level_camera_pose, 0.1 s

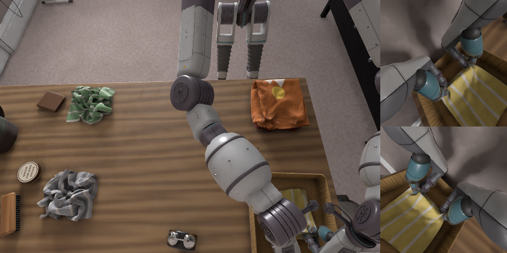R 237 792 -42, 0 96 27, 29 26 -92, 0, tips 15 56 151, 31 66 156, 6 78 152. L 351 792 -47, 0 96 27, 30 -26 92, 0, tips 22 -46 153, 30 -64 155, 6 -64 151. Base. Camera 1641, -5 91 41, 100 6 0
R559698239500596527529526408000t500500500i500500500m500500500 L588698238500596527530474592000t500500500i500500500m500500500 B500500500

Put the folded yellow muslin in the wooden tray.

R559700239500596526529525408000t511532484i496471486m500497499 L588700237500596527530474592000t505463483i498528487m500504498
